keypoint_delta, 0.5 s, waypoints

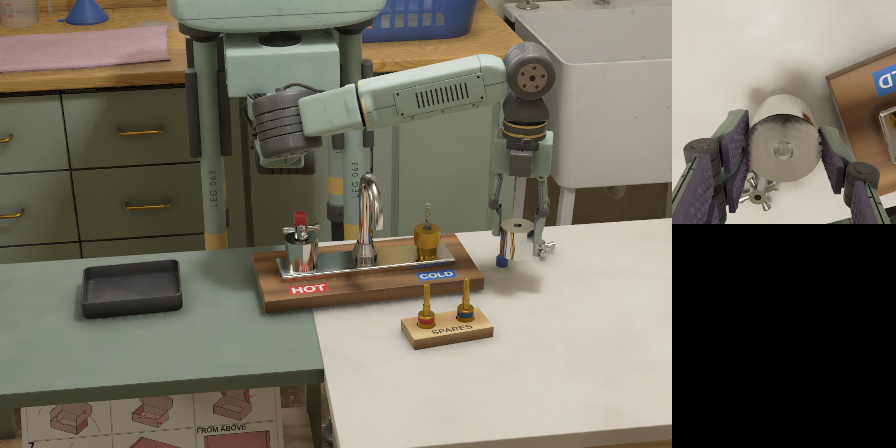R 264 734 1503, -1 100 0, -98 -1 21, 49. Camera 838, -1 44 90, 100 2 0

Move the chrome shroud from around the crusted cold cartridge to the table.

R502557499493500498511501502
